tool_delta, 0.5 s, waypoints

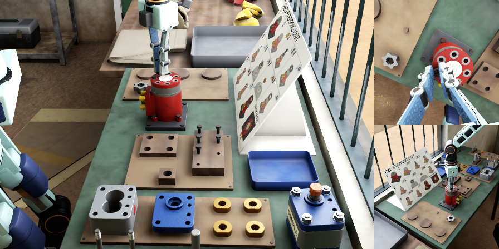R -84 558 1186, 0 100 0, 66 0 -76, 12. Base. Camera 1527, -1 53 85, 100 2 0

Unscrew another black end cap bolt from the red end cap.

R496495500500500363495 B500500500
